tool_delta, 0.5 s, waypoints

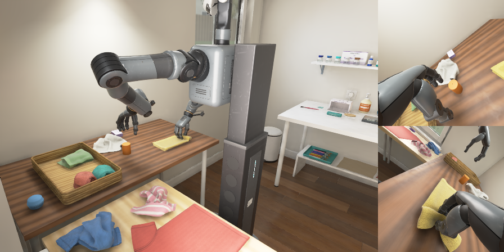R -28 619 1415, 0 100 -1, -72 -1 -69, 8, tips 18 38 122, 25 62 124, 6 63 124, -14 59 121. L -299 467 1144, -1 100 0, 75 1 -67, 69, tips 17 -4 123, 27 -89 124, 6 -90 124, -16 -90 121. Base. Camera 1378, 1 36 93, 100 -2 0

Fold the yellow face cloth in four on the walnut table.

R500503485504500500492t501507498i499493498m500496499r500499499 L500500500500500500501t500500500i500500500m500500500r500500500 B500500500
